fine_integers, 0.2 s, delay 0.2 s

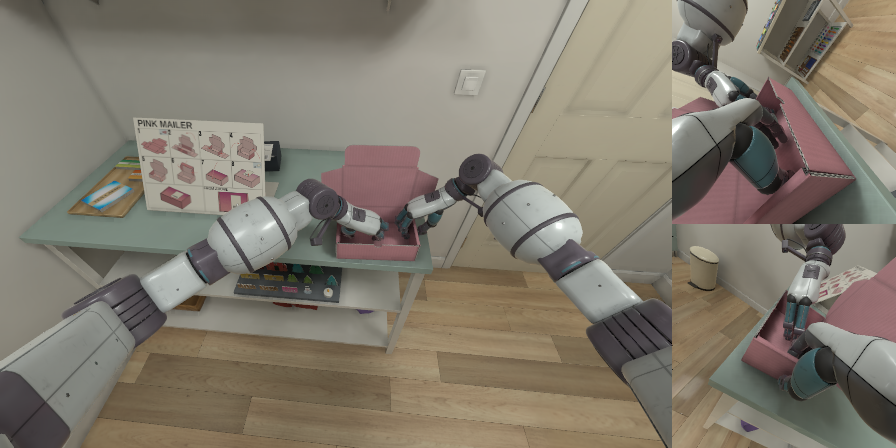R 765 -178 831, 1 2 -100, -1 100 2, 8, tips 21 56 150, 29 84 154, 5 85 154. L 749 -18 825, 42 -4 -91, -2 100 -5, 52, tips 21 -22 153, 30 -94 154, 6 -94 154. Base. Head 6 47. Camera 170 8 1484, 68 7 -73, 10 -99 0
76485,-17823,83143,-233,31313,331,790,2101,5642,15000,2932,8402,15394,537,8542,15387,74878,-1757,82461,-406,27098,-599,5153,2056,-2194,15279,2955,-9390,15407,604,-9385,15411,0,0,0,1014,8184

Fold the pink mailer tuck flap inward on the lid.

75413,-17998,89994,-103,31458,419,2361,2109,4318,15075,2934,9256,15389,536,9308,15350,74903,-1659,81558,-368,27158,-510,5198,2256,-2194,15379,3098,-9451,15436,598,-9450,15419,-8,6,1,1012,8183
